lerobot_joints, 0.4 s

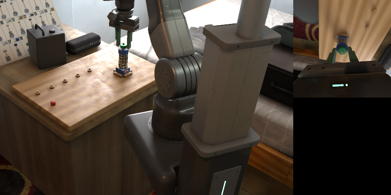R joints -6 42 87 0 51 -126, 563 -10 163, 0 0 -100, 73 68 0, 37. Torso joints 453. Base. Camera -689 450 797, 75 -35 -55, -38 -92 6
{"j1.pos": -6.4, "j2.pos": 41.9, "j3.pos": 87.2, "j4.pos": -0.2, "j5.pos": 51.0, "j6.pos": -126.3, "grip.pos": 34, "t1.pos": 453.3, "forward.pos": 0.0, "left.pos": 0.0, "turn_left.pos": 0.0}

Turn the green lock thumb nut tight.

{"j1.pos": -6.4, "j2.pos": 41.9, "j3.pos": 87.1, "j4.pos": -0.2, "j5.pos": 51.1, "j6.pos": -147.7, "grip.pos": 34, "t1.pos": 453.3, "forward.pos": 0.0, "left.pos": -0.1, "turn_left.pos": 0.0}
